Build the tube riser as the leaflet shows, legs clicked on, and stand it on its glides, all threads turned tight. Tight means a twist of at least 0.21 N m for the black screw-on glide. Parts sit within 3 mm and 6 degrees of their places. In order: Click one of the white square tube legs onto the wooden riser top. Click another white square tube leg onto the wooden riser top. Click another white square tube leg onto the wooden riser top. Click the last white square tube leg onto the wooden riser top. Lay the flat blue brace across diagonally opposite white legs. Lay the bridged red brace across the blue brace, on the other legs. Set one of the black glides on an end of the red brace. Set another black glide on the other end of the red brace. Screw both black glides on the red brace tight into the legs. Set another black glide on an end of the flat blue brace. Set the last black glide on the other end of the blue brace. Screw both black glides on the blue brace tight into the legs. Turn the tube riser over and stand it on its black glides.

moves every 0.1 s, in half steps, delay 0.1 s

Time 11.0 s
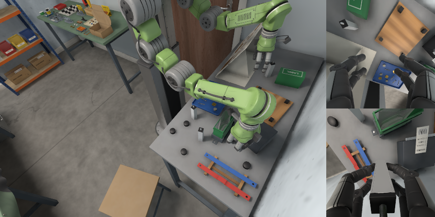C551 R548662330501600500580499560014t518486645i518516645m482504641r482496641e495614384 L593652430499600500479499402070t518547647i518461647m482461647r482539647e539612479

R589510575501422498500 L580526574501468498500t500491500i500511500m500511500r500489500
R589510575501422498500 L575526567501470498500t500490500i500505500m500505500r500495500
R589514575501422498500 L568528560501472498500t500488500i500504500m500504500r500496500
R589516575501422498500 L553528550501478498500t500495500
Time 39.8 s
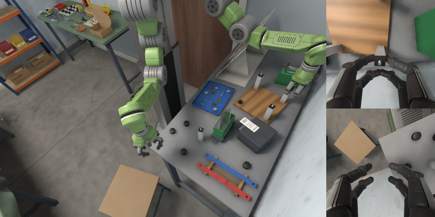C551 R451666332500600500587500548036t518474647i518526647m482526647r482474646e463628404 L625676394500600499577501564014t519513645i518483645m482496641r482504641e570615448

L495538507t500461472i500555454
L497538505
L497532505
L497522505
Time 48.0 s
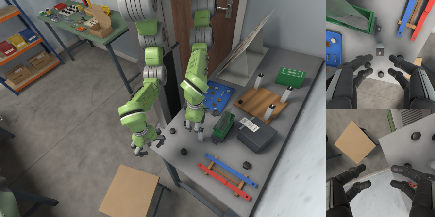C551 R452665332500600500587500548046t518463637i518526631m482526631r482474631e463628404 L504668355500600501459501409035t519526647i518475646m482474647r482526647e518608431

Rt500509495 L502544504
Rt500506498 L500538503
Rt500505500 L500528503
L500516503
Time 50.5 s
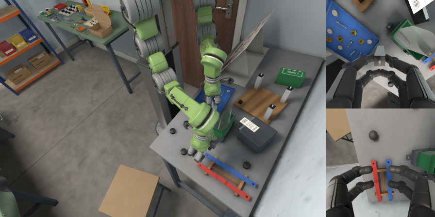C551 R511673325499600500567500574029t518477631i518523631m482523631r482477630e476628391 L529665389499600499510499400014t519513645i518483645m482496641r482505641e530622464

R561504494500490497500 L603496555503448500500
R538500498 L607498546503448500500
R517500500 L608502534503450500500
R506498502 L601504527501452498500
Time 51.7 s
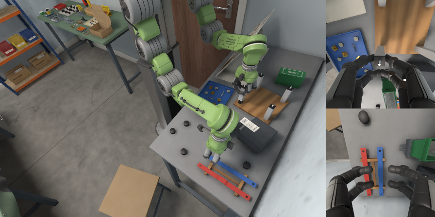C551 R521673324500600500564500577029t518477631i518523631m482523631r482477630e480627388 L565668400499600500563501423014t519513645i518483645m482496641r482505641e537624470

hold
R499504502 L500500500
R498512503 L500502500
R498526503 L498506499502500501500
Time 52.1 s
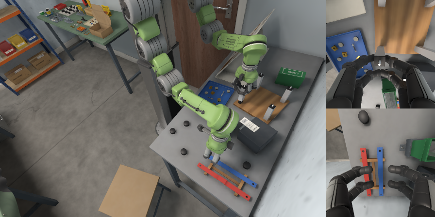C551 R521675324500600500564500577029t518477631i518523631m482523631r482477630e480627388 L565669400499600500563501423014t518513645i518483645m482496641r482505641e537624469

R496540502 L500508497
R497556500 L501510498500500503500
R499564502 L500510500
R499566502 L499512502
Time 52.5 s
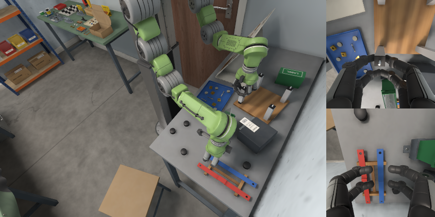C551 R520686324500600501564500577029t518477631i518523631m482523631r482477630e480629389 L565671399498600501563502423014t518513645i518483645m482496641r482505641e537625468

R498562503 L499514502
R498550503 L500512503
R500538503 L500506503
R500522503
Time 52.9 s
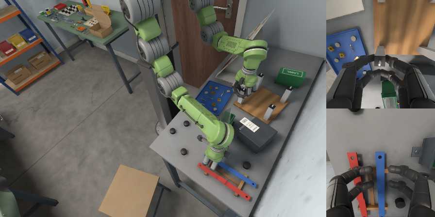C551 R520696324500600501564500577029t518477631i518523631m482523631r482477630e479630390 L565673399498600501563502423014t518513645i518483645m482496641r482505641e537625469

R499512502
hold
hold
hold
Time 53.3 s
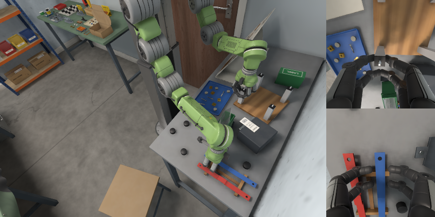C551 R520699324500600500564500577029t518477631i518523631m482523631r482477630e479631389 L565674399498600501563502423014t518513645i518483645m482496641r482505641e537626469

Rt500504500i500495500m500495500r500505500 L499504502
L499510502
Rt500504500i500495500m500495500r500505500 L499518502
Rt500503500i500495500m500495500r500505500 L499522502
Rt500503500i500495500m500495500r500505500 L499528504
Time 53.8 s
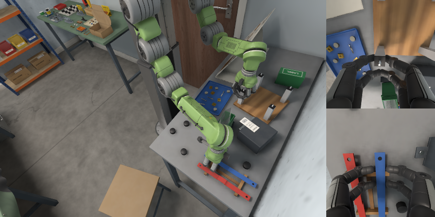C551 R520698324500600500564500577021t518481631i518518631m482519631r482482630e479631390 L565675399498600501563502423014t518513645i518483645m482496641r482505641e537626469

Rt500503500i500495500m500495500r500505500 L498536506
Rt500503500i500495500m500495500r500499500 L499536504t501462472i500556454
Rt500504500i500501500m500501500r500499500 L499536504
Rt500501499i500497498m500497498r500504498 L498528506
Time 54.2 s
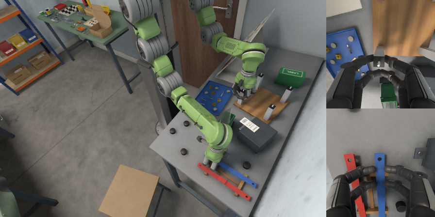C551 R520698325500600500564500577014t518484631i518514631m482514631r482484631e479630389 L565676399500600500564501423014t519511643i518481644m482496641r482505641e537626468

Rt500503498i500494497m500494497r500507497 L497518508t500464475i500557456
Rt500502498i500493497m500493497 L497504508
L498492506
Rt500503498i500492497m500493497r500508497 L498488506
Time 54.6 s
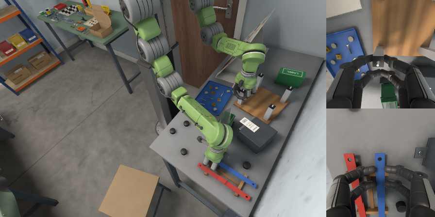C551 R520698324500600500564500577014t518484630i518515631m482515631r482484630e479631389 L565676399499600501563502422014t519511643i518480644m482496641r482505641e537626468

Rt500504498i500492496m500492496 L499484504
Ri500491496m500491496r500509496 L498486503t500463473i500557453
Rt500505497i500490495m500490495r500510495
hold
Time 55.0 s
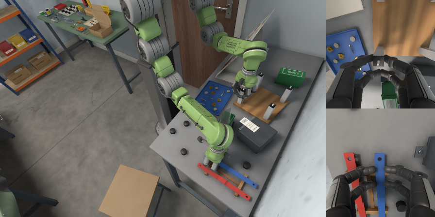C551 R520698324500600500564500577014t518484630i518515631m482515631r482484631e479631389 L565674400498600501563502423014t519511643i518480645m482496641r482505641e537626469

Rt500506496i500489494m500489494r500512494
hold
Rt500507496i500487493m500487493r500514493
hold
Rt500508495i500485492m500485492r500515492
R498498503
R498492503t500509495i500484491m500484491r500517491
R500482503
R500472503t500510494i500483490m500483490r500518490
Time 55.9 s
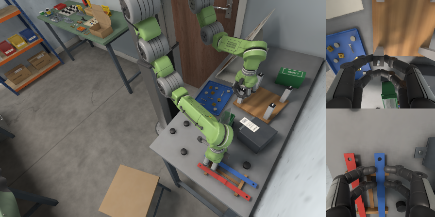C551 R520698324500600500564500577014t518484630i518514631m482515631r482484631e479631390 L565674399498600501563502423014t519511643i518480645m482496641r482505641e537626469

R499474502
R499480502
hold
hold
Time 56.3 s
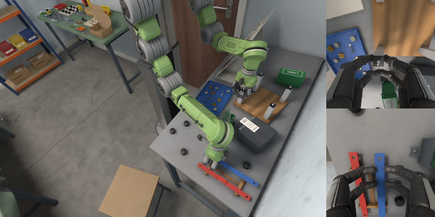C551 R520693324500600500564500577014t518484630i518514631m482515631r482484631e479630390 L565674399498600501563502423014t519511643i518480645m482496641r482505641e537626469

hold
R500486503 L499500502t500479489i500536483m500525485r500475485
R500472503498496499500 L499502502t500501500i500501500m500501500r500499500
R504450505498494499500 L500504503i500499500m500499500r500501500
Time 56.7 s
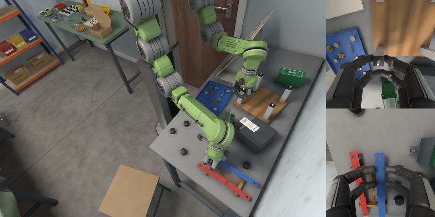C551 R520691324500600500563500577014t518484630i518514631m482515631r482484631e479630390 L565675399498600501563502423015t519511644i518480646m482495642r482505642e537626469

R506432512500492500500 L500506503t500501499i500499499
R517412517500488500500 L500506503t500501499i500499499m500499499r500501499
R525404527500486500500 L499506504t500502500i500499500r500501500
R536404540500484500500 Lt500510501i500493500m500487502r500512502
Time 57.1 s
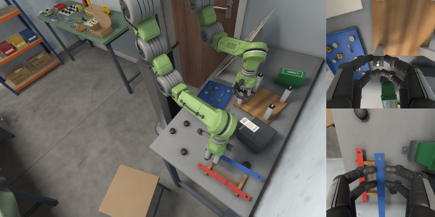C551 R523677327500600500558500582014t518484630i518514631m482515631r482484631e480628390 L565676399498600501563502423021t519514643i518477645m482493642r482508642e537626469

R545412554500484500500 Lt500511503i500492501m500485504r500515504
R554428565502484501500r500518488 L499494502i500494501m500485504r500515504
R562440575503484500500 L498488503i500499501m500490503r500510503
R565456585503482500500 L499474504i500502500
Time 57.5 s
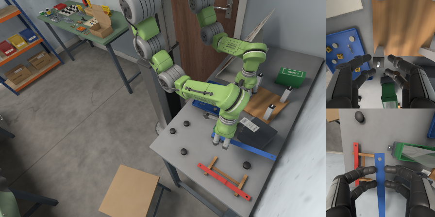C551 R531662335500600499550501587014t518484630i518514631m482515631r482484631e483624392 L565676399498600501563502423037t519524646i518471646m482480645r482520645e537626469

R566470590501482498500 L502462511500496500500t500501500i500504500
R567482593500484500500 L511448522500488500500i500503500m500498500r500502500
R567490593501484498500 L520442538500482500500
R567496593501484498500 L535444554500474500500
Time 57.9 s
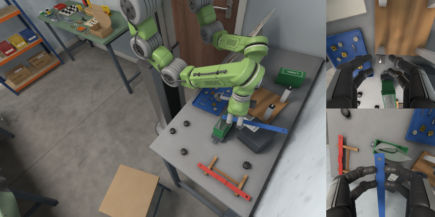C551 R546656355500600499538501593014t518484630i518514631m482515631r482484631e488620398 L567667402498600501567502426036t519526646i518474646m482475647r482526647e537623471

R565500595501484498500 L551452567501468498500
R564504596501484498500 L566460573501462498500
R564508596501484498500 L576466573501460498500
R563512595501484498500 L585472570501460498500
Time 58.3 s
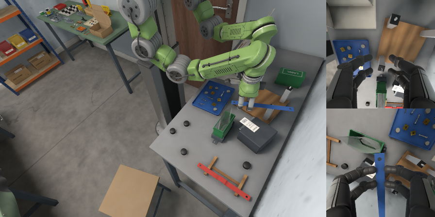C551 R558656372500600500528500596014t518484630i518514631m482515631r482484631e492621401 L576659414498600500580501441036t519526646i518474647m482474647r482526647e537620475

R562514593501484498500 L591476566501460498500
R556522588501484498500 L592476564501460498500
R551528580501486498500 L586476563501462498500
R538530564500488497500 L575482557502466497500
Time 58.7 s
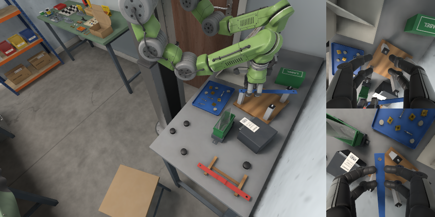C551 R572661393499600500516500599014t518484630i518514631m482515631r482484631e502623407 L597653429499600499595501469036t519526646i518474647m482474647r482526647e543616476

R528530547501492496500 L560488550502470497500
R513526526502496497500 L540494538501478498500
R503518510501498498500 L522498525501486498500
L508498513
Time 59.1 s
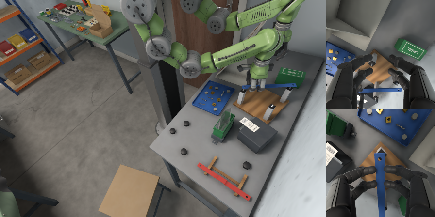C551 R578667402500600500511500599014t518484630i518514631m482515631r482484631e504624409 L608651439499600500599501487036t519526646i518474647m482474647r482526647e547615477

hold
R498498499 L497498500
hold
hold
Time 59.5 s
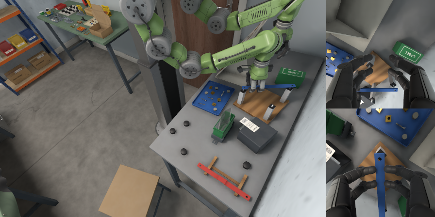C551 R578667402500600500510500599014t518484630i518514631m482515631r482484631e503624409 L609651439500600500599500489036t519526646i518474647m482474647r482526647e547615477

hold
hold
R496496499 L497498498
L495498497
hold
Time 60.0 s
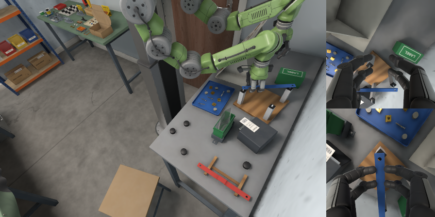C551 R578667402500600500510500599014t518484630i518514631m482515631r482484631e503624409 L609651439500600500599500489036t519526646i518474647m482474647r482526647e547615477

R496498499t501510495i500483491r500519487
hold
hold
R497500500
R496502502500500497500
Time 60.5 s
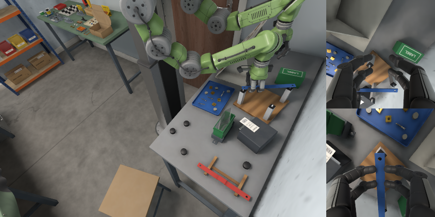C551 R578667402500600500510500599014t519484631i518515631m482515631r482484631e503624409 L609651439500600500599500489036t519526646i518474647m482474647r482526647e547615477

R493504503
R493506503
R494508501
R496512502
